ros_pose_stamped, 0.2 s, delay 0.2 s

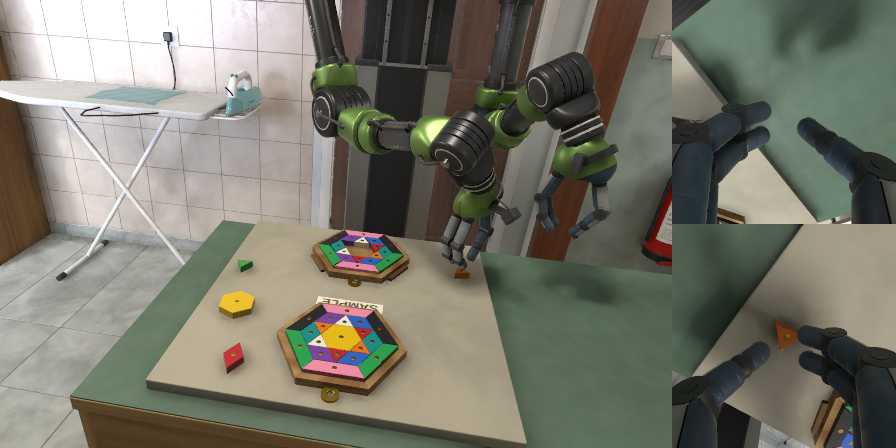R 416 155 892, 0 0 -100, 71 -71 1, 21, tips 0 -20 146, 12 19 146, -12 19 146. L 422 304 978, 0 -1 -100, 58 81 -1, 21, tips 0 20 145, 12 -19 147, -12 -18 147. Base. Camera 1164 6 1307, -89 -11 -45, -15 99 5
right_pose: {position: {x: 0.4165, y: 0.1551, z: 0.8920}, orientation: {x: 0.924, y: 0.383, z: 0.001, w: 0.002}}
right_gripper: {position: 0.0214}
right_thumb: {thumb_x: 0.0000, thumb_y: -0.0196, thumb_z: 0.1457}
right_index: {index_x: 0.0115, index_y: 0.0188, index_z: 0.1465}
right_middle: {middle_x: -0.0115, middle_y: 0.0190, middle_z: 0.1462}
left_pose: {position: {x: 0.4220, y: 0.3040, z: 0.9778}, orientation: {x: -0.306, y: -0.952, z: 0.003, w: 0.000}}
left_gripper: {position: 0.0209}
left_thumb: {thumb_x: 0.0000, thumb_y: 0.0195, thumb_z: 0.1454}
left_index: {index_x: 0.0115, index_y: -0.0186, index_z: 0.1465}
left_middle: {middle_x: -0.0115, middle_y: -0.0183, middle_z: 0.1470}
base: {forward: 0.0000, left: 0.0000, turn_left: 0.000}

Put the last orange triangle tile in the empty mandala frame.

right_pose: {position: {x: 0.4164, y: 0.1549, z: 0.8675}, orientation: {x: 0.924, y: 0.383, z: -0.002, w: -0.003}}
right_gripper: {position: 0.0216}
right_thumb: {thumb_x: 0.0000, thumb_y: -0.0201, thumb_z: 0.1459}
right_index: {index_x: 0.0115, index_y: 0.0194, index_z: 0.1469}
right_middle: {middle_x: -0.0115, middle_y: 0.0193, middle_z: 0.1465}
left_pose: {position: {x: 0.4219, y: 0.3039, z: 0.9779}, orientation: {x: -0.306, y: -0.952, z: 0.003, w: 0.001}}
left_gripper: {position: 0.0210}
left_thumb: {thumb_x: 0.0000, thumb_y: 0.0194, thumb_z: 0.1453}
left_index: {index_x: 0.0115, index_y: -0.0184, index_z: 0.1465}
left_middle: {middle_x: -0.0115, middle_y: -0.0182, middle_z: 0.1470}
base: {forward: 0.0001, left: 0.0001, turn_left: 0.000}
